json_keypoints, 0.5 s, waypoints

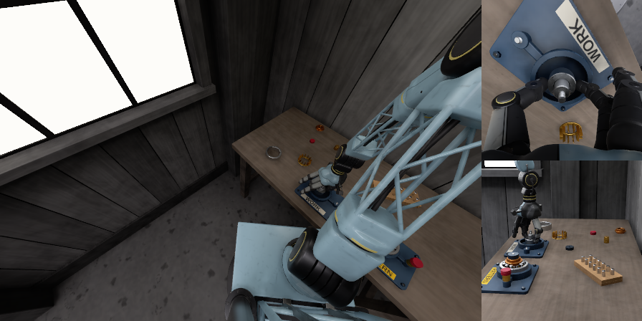R 429 -184 911, 0 1 -100, 0 100 1, 47, tips 0 -36 175, 30 100 175, 0 34 177, -30 100 175. Base. Camera 12 210 1689, 58 5 -81, 9 -100 0
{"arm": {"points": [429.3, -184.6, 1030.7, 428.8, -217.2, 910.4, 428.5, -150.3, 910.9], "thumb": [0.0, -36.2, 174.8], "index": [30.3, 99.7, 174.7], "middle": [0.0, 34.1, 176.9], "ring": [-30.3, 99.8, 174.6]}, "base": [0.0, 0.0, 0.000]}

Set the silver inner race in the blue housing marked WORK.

{"arm": {"points": [429.4, -184.0, 1028.4, 428.7, -221.0, 908.0, 428.4, -144.6, 908.8], "thumb": [0.0, -42.2, 174.8], "index": [30.3, 101.7, 173.7], "middle": [0.0, 40.7, 176.7], "ring": [-30.3, 101.8, 173.6]}}
